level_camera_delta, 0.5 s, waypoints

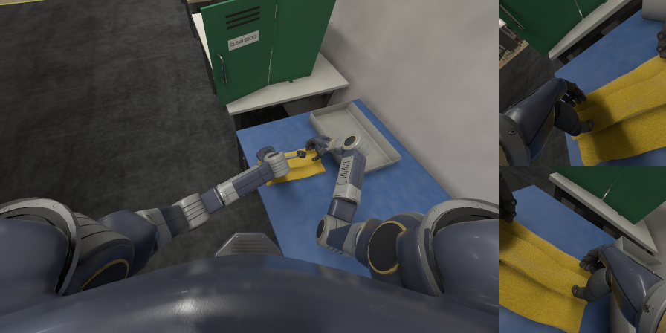R 291 669 424, -12 99 -2, -28 -1 96, 42, tips 15 17 124, 21 75 125, 4 74 125, -13 75 121, -28 90 109. L 95 672 377, 11 99 4, 27 1 -96, 43, tips 15 -16 124, 21 -74 125, 4 -75 125, -12 -74 122, -27 -77 109. Base. Head 0 62. Camera 716, 0 88 47, 100 0 0

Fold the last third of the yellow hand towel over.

R497500505499500500481t500509500i500490500m500491500r500491500l500500500 L498499505499500500481t500490500i500509500m500510500r500509500l500509500 B500500500 E500499
